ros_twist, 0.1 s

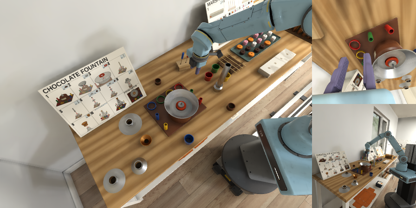R 479 -321 962, 0 0 -100, -39 92 0, 33. Camera 659 190 1555, 4 -50 -87, -100 4 -7

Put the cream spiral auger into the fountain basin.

twist: {linear: {x: -0.092, y: -0.204, z: 0.073}, angular: {x: 0.00, y: 0.00, z: 0.00}}
gripper: {position: 0.033}
